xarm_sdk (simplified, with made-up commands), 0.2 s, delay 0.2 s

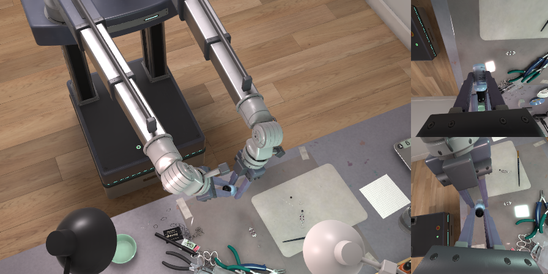R 803 43 127, -6 59 -80, 96 -19 -21, 19. L 801 75 92, 3 -31 -95, 100 9 0, 28. Camera 1324 -284 1327, -49 24 -84, 41 91 3
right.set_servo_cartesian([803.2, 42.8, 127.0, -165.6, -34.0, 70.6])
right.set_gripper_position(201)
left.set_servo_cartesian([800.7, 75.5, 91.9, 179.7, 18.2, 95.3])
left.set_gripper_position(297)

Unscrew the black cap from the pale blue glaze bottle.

right.set_servo_cartesian([803.1, 43.2, 127.4, -203.2, -29.6, 135.9])
right.set_gripper_position(0)
left.set_servo_cartesian([800.8, 75.2, 92.0, 179.8, 18.3, 95.3])
left.set_gripper_position(240)
